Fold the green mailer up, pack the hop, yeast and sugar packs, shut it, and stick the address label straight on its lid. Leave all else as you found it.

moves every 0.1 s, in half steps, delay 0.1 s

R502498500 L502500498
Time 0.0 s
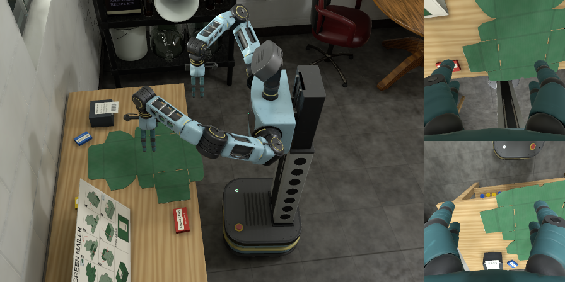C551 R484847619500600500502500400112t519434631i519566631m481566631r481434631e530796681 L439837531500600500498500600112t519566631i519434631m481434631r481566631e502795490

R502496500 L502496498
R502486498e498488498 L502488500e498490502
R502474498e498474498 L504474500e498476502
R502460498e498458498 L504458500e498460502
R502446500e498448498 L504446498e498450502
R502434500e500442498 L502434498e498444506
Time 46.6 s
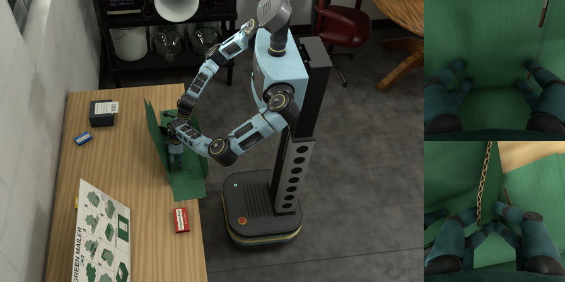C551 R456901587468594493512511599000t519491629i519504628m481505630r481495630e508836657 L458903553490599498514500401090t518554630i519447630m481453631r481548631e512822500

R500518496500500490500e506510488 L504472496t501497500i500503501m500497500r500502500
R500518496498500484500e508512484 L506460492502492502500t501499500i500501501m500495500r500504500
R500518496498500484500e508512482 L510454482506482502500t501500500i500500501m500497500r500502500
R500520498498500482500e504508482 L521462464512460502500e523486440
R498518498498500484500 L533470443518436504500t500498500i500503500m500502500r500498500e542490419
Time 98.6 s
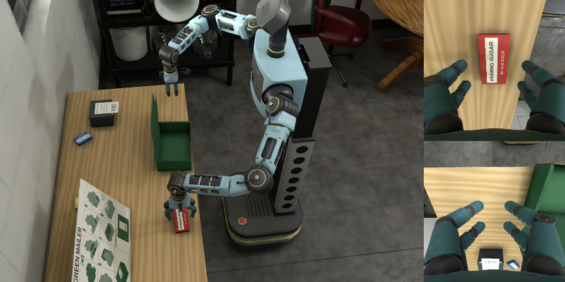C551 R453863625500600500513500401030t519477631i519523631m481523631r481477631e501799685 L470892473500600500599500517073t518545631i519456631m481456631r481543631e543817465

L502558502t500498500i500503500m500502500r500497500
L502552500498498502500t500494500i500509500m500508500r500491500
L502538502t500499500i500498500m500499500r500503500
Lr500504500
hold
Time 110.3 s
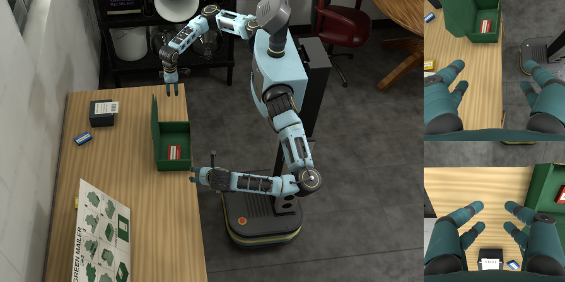C551 R453863625500600500513500401030t519477631i519523631m481523631r481477631e501799685 L496834480472576558596524514087t518552631i519449631m481449632r481552631e585814462

L536482417460482527500
L539482421460482527500t500501500m500498500r500501500e545532539
L539480421460480527500
L541480421459478529500t500501500r500501500
L544476415453476535500t500501500
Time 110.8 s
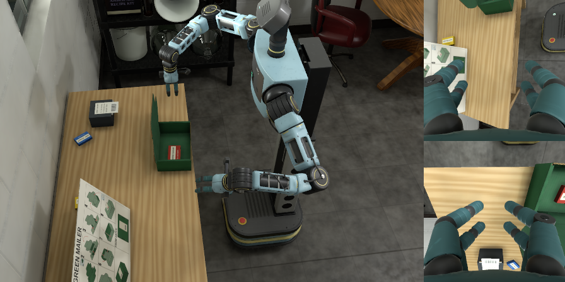C551 R453863625500600500513500401030t519477631i519523631m481523631r481477631e501799685 L503830463451581533587546516089t518553631i519447632m481447632r481553631e594821470

L550476409449474539500t500501500i500499500r500502500
L554472403447472543500t500501500
L554474407447474543500
L541482433461480531500
L523490464
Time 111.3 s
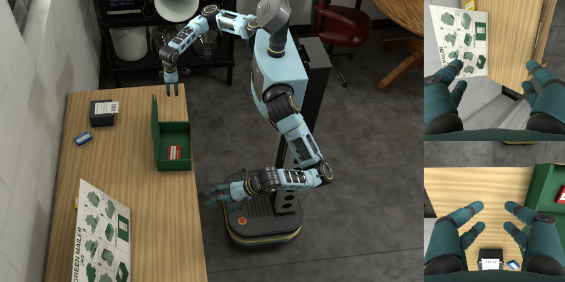C551 R453863625500600500513500401030t519477631i519523631m481523631r481477631e501799684 L511825444427568497568573509091t518554631i519447632m481447632r481554632e602831485

L510496486
hold
hold
hold
hold
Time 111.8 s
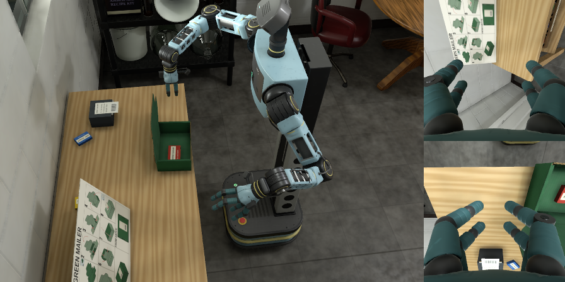C551 R453863625500600500513500401030t519477631i519523631m481523631r481477631e501799684 L513824441424564490564576507091t518554631i519446632m481447632r481554632e602833487

hold
L500498504500500502500
hold
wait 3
B500500498
L502500502 B501501492
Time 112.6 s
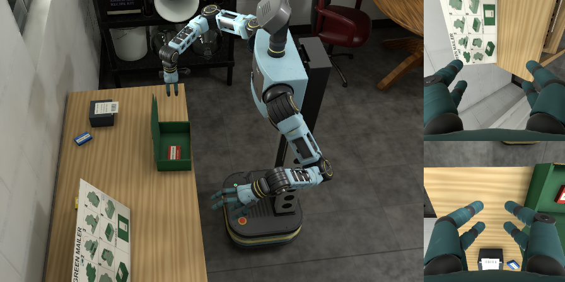C551 R453863625500600500513500401030t519477631i519523631m481523631r481477631e501799685 L513824441424564490563577507091t518554631i519446632m481447632r481554632e602833487

B502503483
B503504473
B504505464
B504506456
B505508449
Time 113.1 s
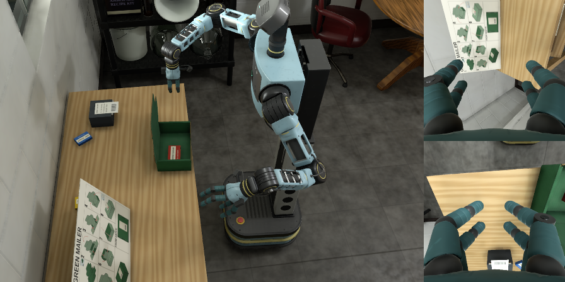C551 R456863635500600500504500400030t519477631i519523631m481523631r481477631e511799690 L498824445423564497564577501091t518554631i519446632m481447632r481554632e590833482

B506509442
B507509436
B508510430
B508511426
B508511422
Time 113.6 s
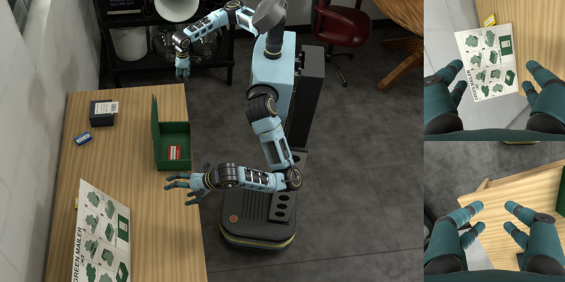C551 R469863656500600500480500402030t519477631i519523631m481523631r481477631e536799697 L465824462425564516562577486091t518554631i519446632m481447632r481554632e561833476

L504498500 B509511420
B509511418
B509512418
B509512419
B509511421
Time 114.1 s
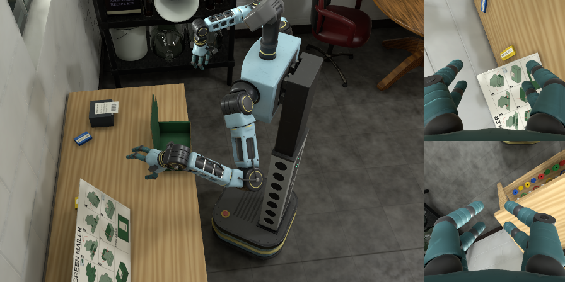C551 R491863678500600500452500412030t519477631i519523631m481523631r481477631e568799697 L430824495433564537555577468091t518554631i519446632m481447632r481554632e525833479

B509511423
B508510427
B507510431
B507509437
B506508444
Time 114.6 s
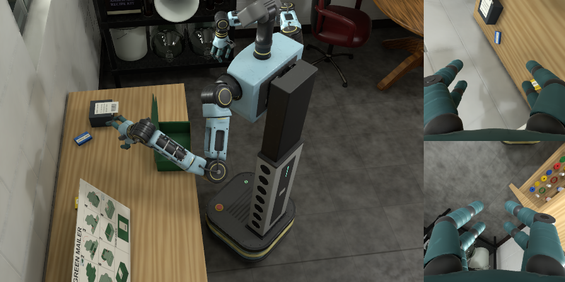C551 R517863692500600500429500429030t519477631i519523631m481523631r481477631e595799689 L407824532446564554544577454091t518554631i519446632m481447632r481554632e496833490

B505507451
B504506459
B503505467
B503503476
B502502485
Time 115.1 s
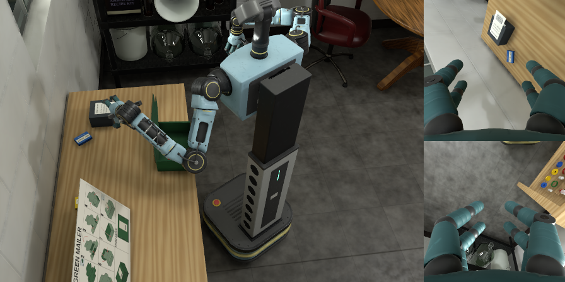C551 R533863696500600500419500441030t519477631i519523631m481523631r481477631e608799682 L399824556455564562536577447091t518554631i519446632m481447632r481554632e482833500

hold
hold
hold
hold
hold
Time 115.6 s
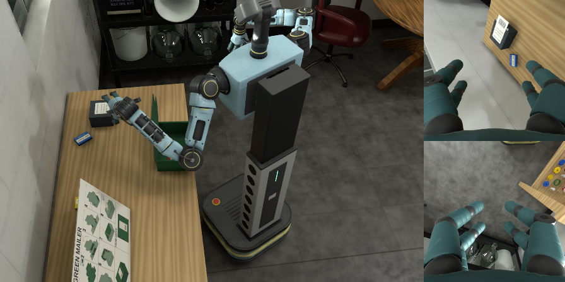C551 R535863697500600500418500443030t519477631i519523631m481523631r481477631e609799681 L399824559456564563535577447091t518554631i519446632m481447632r481554632e481833500

hold
R496506484t500497500i500503500m500503500r500497500 L490524474492498496500
R491512468t500495500i500506500m500506500r500495500 L479548450486498490500
R487516456 L473562435482496488500
R485518452t500496500i500505500m500505500r500495500 L471562433480496488500
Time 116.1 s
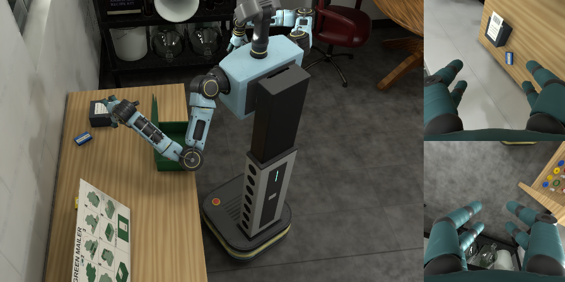C551 R533864693500600500418500443038t519473631i519527631m481527631r481473631e608800681 L396830553458569559538572443091t518554631i519446632m481447632r481554632e481832499

R483518450t500496500i500504500m500504500r500496500 L471562435478496488500
R483518450t500495500i500505500m500505500r500495500 L473562435478496488500
R485518452t500496500r500495500 L473562437478496488500
R485518452t500495500i500505500m500505500r500495500 L473560437478496488500
R485520450i500505500m500505500r500495500 L475558440478496488500
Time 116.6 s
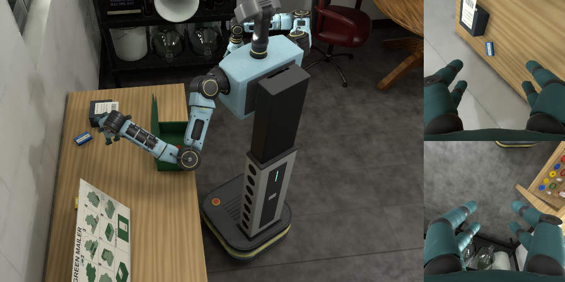C551 R530868684500600500418500443050t519467631i519533631m481533631r481467631e605803681 L390843540463580547545560434091t518554631i519446632m481447632r481554632e479828497

R485520450t500495500i500506500m500506500r500495500 L475556442478496488500
R485520450t500496500r500495500 L475556440476498488500
R485518452t500495500i500505500m500505500r500495500 L473558439474498488500
R485518452t500496500i500504500m500504500r500495500 L473560437474498490500
R485518452t500495500i500505500m500505500r500495500 L473560437474498490500
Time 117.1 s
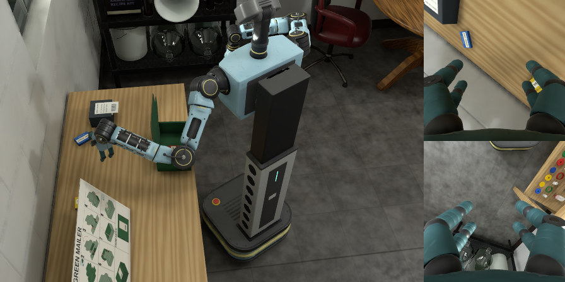C551 R526872674500600500418501443064t519460631i519540631m481540631r481460631e601806681 L384855528469589533550545426091t518554631i519446632m481447632r481554632e474824496

R485518456i500504500m500504500 L475558438474498490500
R487516460 L475556442474498490500
R493510472 L477554442474498490500
R498506484 L477556440474500492500
L477558436474500492500
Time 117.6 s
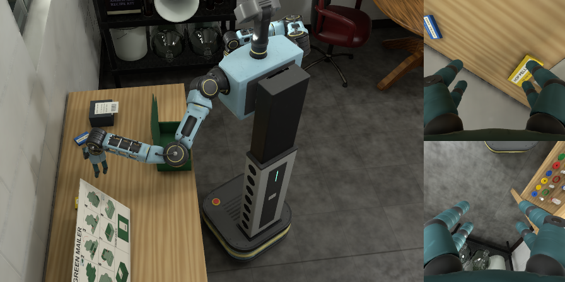C551 R523875667500600500418501443071t519456631i519543631m481543631r481457631e598809681 L378868516475596516554528420091t518554631i519446632m481447632r481554632e467820496

L475560434474502492500
L477560436474502490500
L477558436474502492500
L477564434472502493500
L477564430472504493500
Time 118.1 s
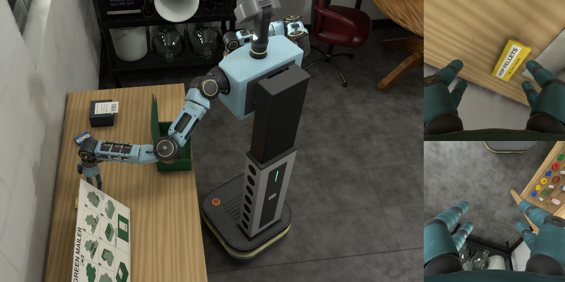C551 R523875667500600500418500443071t519456631i519543631m481543631r481457631e598809681 L373881502481598499553510416091t518554631i519446632m481447632r481554632e459817499

L483548446478502494500
hold
hold
hold
hold
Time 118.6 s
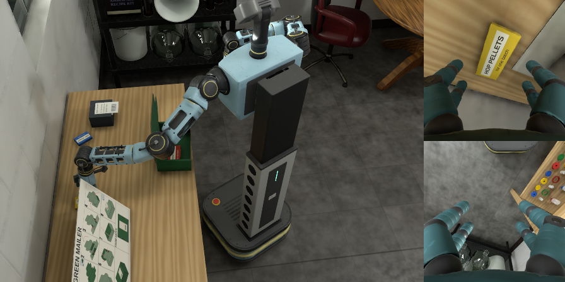C551 R523875667500600500418500443071t519456631i519543631m481543631r481457631e598809681 L370887495484598490553500415091t518554631i519446632m481447632r481554632e454816502

L502498500
hold
L502510500t500498500i500502500m500502500r500498500
L502534498t500495501i500508501m500508501r500492501
L500552498500502500500t500497500i500503500m500503500r500496500
L500560496t500498500i500503500m500503500r500497500
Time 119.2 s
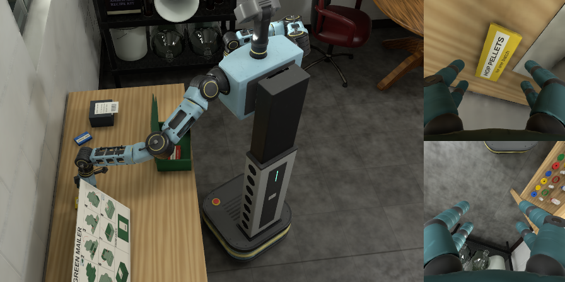C551 R523875667500600500418500443071t519456631i519543631m481543631r481457631e598809681 L370891495484598490553500415083t518550632i519451632m481451632r481550632e453817504

L498558498t500498499i500501499m500500499r500499499
L498554498t500498500i500503500m500503500r500497500
L500544498i500500499m500500499r500499499
hold
hold
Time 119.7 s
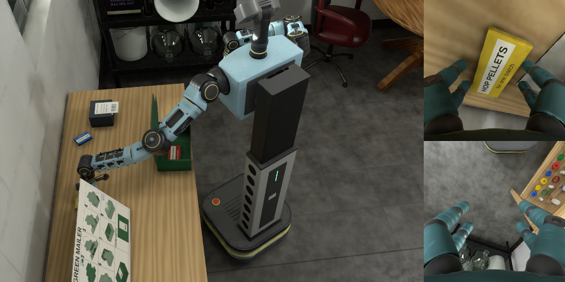C551 R523875667500600500418500443071t519456631i519543631m481543631r481457631e598809681 L369902495484598490552500415080t518548631i519452631m481452631r481548631e449820510

hold
Lt500489499i500512500m500512500r500488500
Li500513500r500487500
L502498500t500489500i500512500m500512500r500488500
Lt500504500i500512500m500497500r500488500
